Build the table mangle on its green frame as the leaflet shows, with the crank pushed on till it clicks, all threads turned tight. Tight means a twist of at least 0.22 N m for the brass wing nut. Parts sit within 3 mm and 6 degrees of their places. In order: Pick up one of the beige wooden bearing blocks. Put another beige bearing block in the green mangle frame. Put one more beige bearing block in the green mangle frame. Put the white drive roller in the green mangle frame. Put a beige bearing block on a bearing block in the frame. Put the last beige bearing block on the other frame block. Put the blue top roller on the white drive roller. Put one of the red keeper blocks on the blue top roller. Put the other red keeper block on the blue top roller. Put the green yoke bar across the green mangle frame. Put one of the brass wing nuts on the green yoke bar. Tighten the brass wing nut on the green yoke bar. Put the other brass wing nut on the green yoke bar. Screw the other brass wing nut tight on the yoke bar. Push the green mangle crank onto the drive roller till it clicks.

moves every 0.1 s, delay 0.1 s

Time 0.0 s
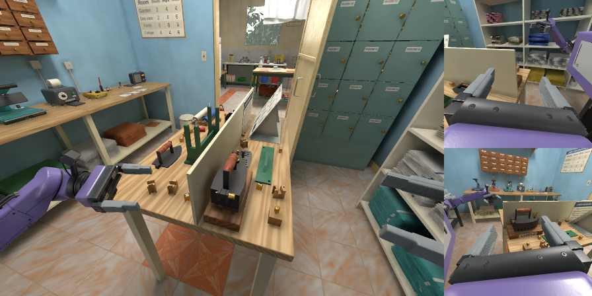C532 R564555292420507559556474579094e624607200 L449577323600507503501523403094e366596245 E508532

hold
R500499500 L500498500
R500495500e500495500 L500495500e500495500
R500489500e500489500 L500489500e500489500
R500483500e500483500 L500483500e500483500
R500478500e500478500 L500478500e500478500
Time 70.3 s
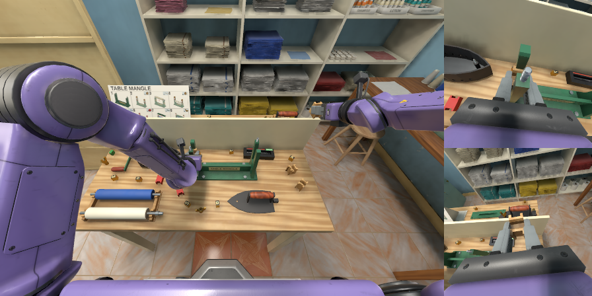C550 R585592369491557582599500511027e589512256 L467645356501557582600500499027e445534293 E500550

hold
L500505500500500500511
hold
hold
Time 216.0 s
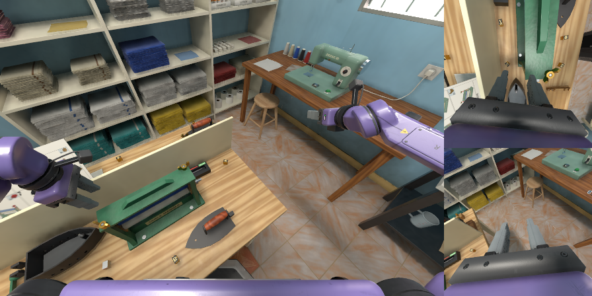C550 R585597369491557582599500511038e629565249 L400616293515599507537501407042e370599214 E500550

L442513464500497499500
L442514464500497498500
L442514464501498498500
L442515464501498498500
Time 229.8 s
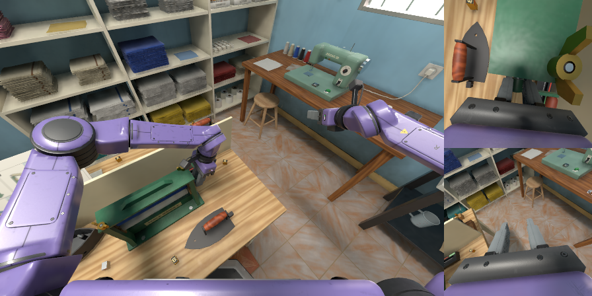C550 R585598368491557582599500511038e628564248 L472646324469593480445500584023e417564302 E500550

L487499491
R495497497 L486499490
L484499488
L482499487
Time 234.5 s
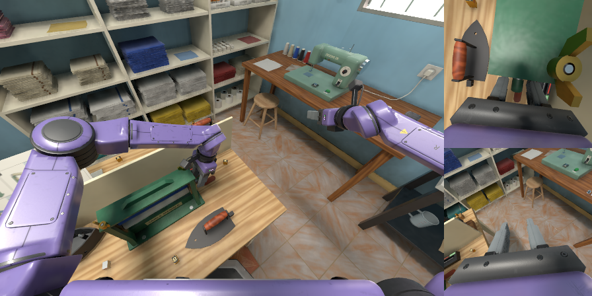C550 R585597368491557582599500511038e629565249 L474646325471594481445500584038e419564303 E500550

hold
hold
hold
hold
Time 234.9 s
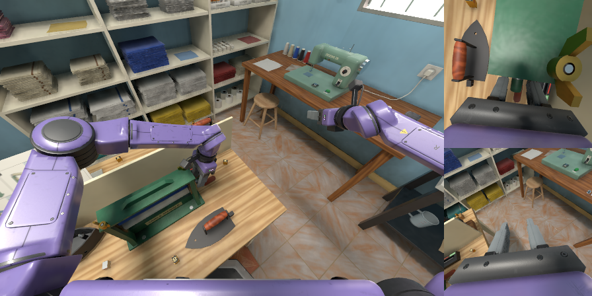C550 R585597368491557582599500511038e629565249 L474646325471594481445500584038e419564303 E500550

hold
hold
hold
hold
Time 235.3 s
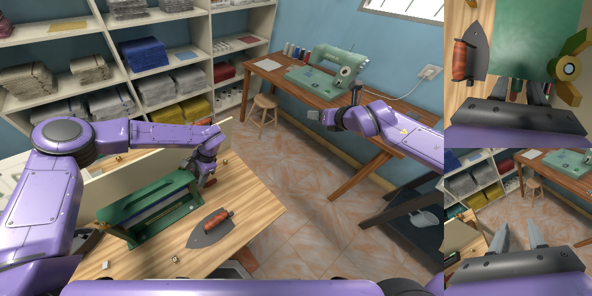C550 R585597368491557582599500511038e629565249 L474646325471594481445500584038e419564303 E500550

L502487501
L505474503500501500500
L510459507500503500500
L514451510500506500500
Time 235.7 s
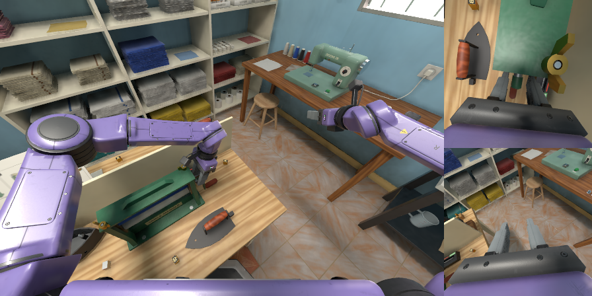C550 R585597368491557582599500511038e629565249 L475639326470594481446500584038e420560303 E500550

L518446514500511500500
L521444517500515500500
L522444519500518500500
L523444520500519500500
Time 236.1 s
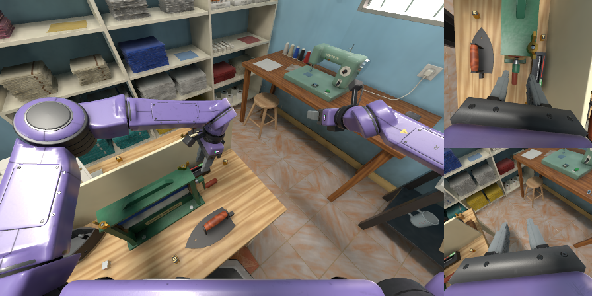C550 R585597368491557582599500511038e629565249 L483618333468594487462500593038e427549301 E500550

L523445520500520500500
L522447519500519500500
L518456515501516500500
L513467511501512500500
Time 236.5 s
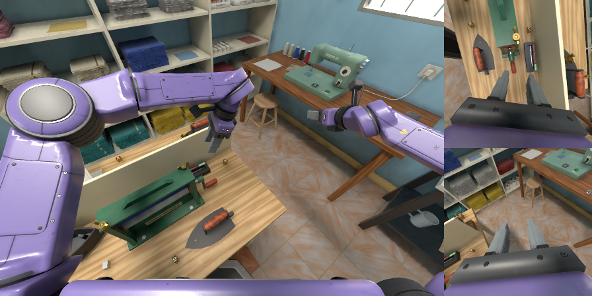C550 R585597369491557582599500511038e629565249 L490601339466594494483500599038e437540298 E500550

L507481507
hold
hold
L500500500
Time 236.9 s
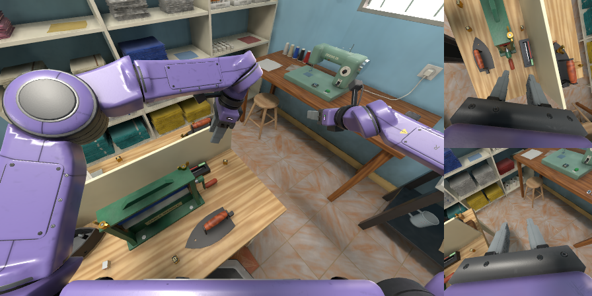C550 R585597368491557582599500511038e629565249 L491597340465594496487500599038e440538296 E500550

hold
hold
hold
hold
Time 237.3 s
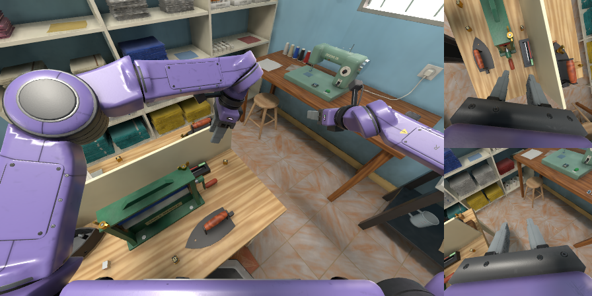C550 R585597368491557582599500511038e629565249 L491597340465594496487499599038e440538296 E500550

hold
hold
hold
hold
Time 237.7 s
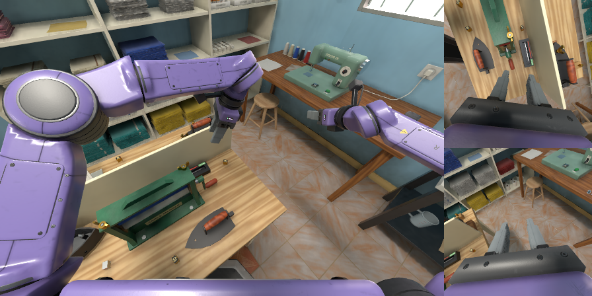C550 R585597368491557582599500511038e629565249 L491597340465594496487499599038e440538296 E500550

hold
hold
hold
hold
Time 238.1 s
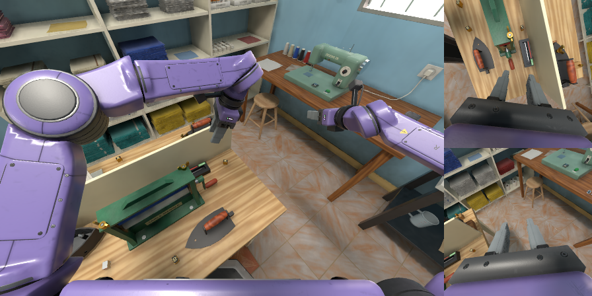C550 R585597368491557582599500511038e629565249 L491597340465594496487499599038e440538296 E500550

done
